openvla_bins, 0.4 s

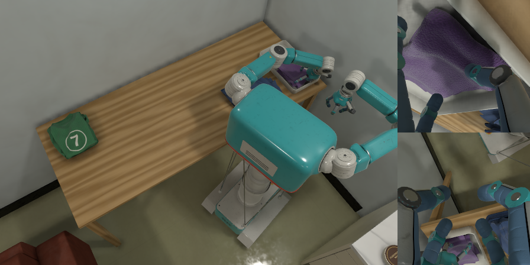R 656 -118 1532, 0 47 88, -84 -47 26, 42, tips 0 -28 124, 28 0 123, 0 28 123, -28 0 123. L 628 -328 1876, -21 12 97, 47 88 -1, 42, tips 0 11 124, 75 0 122, 0 -44 123, -75 0 123. Base. Camera 2351, 0 -47 -88

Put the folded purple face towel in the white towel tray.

128 128 128 128 128 128 86 128 128 128 128 128 128 128 128 128 128 128 128 131 127 108 126 128 128 85 128 128 128 128 128 128 128 128 128 128 128 128 128 128 128
